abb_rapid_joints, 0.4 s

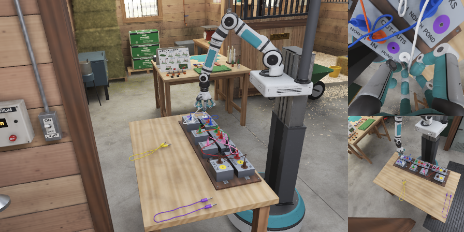R joints 19 44 118 1 17 69, 473 -142 103, 2 0 -100, 1 -100 0, 1, tips 0 -8 145, 26 -8 109, 5 8 146, -7 5 146, -26 -8 108. Torso joints 883. Base. Camera 695 1640 891, 0 -91 -42, -100 2 -5
MoveAbsJ [19.1,44.0,117.8,1.0,17.5,69.3], vmax, fine, tool0;
g_MoveTo 1.4;
Set_thumb [0.0,-7.7,145.2];
Set_index [25.6,-7.9,108.7];
Set_middle [5.1,8.5,146.1];
Set_ring [-6.9,4.9,145.7];
Set_little [-25.8,-8.5,108.4];
Set_torso [882.7];
Set_base [0.0,0.0,0.0];

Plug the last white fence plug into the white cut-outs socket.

MoveAbsJ [19.1,43.9,117.8,1.0,17.3,69.2], vmax, fine, tool0;
g_MoveTo 0.0;
Set_thumb [0.0,-17.3,149.1];
Set_index [25.6,-8.2,108.8];
Set_middle [2.1,-1.2,142.2];
Set_ring [1.1,0.5,141.2];
Set_little [-25.8,-8.4,108.7];
Set_torso [879.8];
Set_base [-0.1,0.3,0.0];
